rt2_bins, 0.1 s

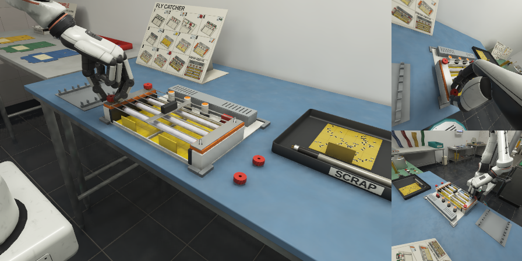R 459 165 83, 0 0 -100, 75 -66 0, 18, tips 23 46 176, 34 85 178, 9 84 177, -14 60 80, -31 60 72. Base. Camera 77 -471 380, 66 55 -50, 65 -76 1

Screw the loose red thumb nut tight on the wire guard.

0 128 128 128 128 127 90 251 128 128 128 128 128 128 128 128 128 128 128 128 128 128 128 128 128 128
